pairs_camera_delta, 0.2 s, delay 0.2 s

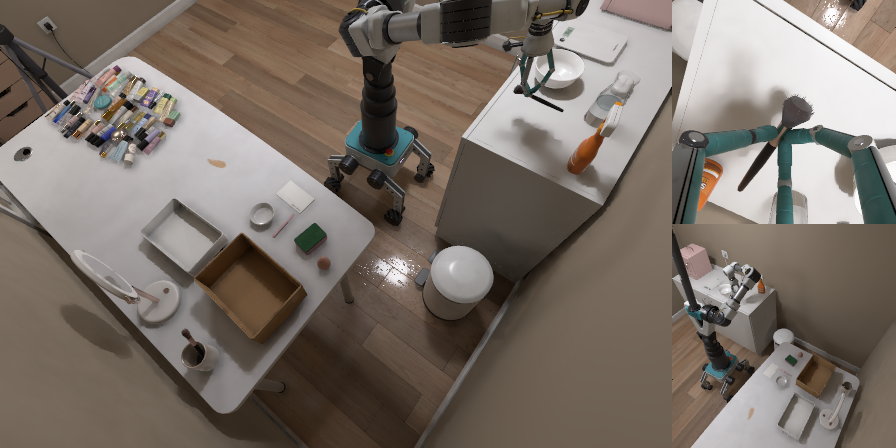R 628 -432 1182, 28 55 79, 62 -73 29, 5, tips 0 -14 199, 5 4 198, -5 4 198. Base. Camera 1048, -11 -44 -89

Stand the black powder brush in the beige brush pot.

position x=+2 y=-3 z=+1 rotation rx=-0.2 ry=-0.1 rz=+0.1 grip=-5 thumb thumb_x=+0 thumb_y=+14 thumb_z=-5 index index_x=-3 index_y=-9 index_z=-3 middle middle_x=+5 middle_y=-12 middle_z=-5 | base forward=-31 left=-46 turn_left=+0.0
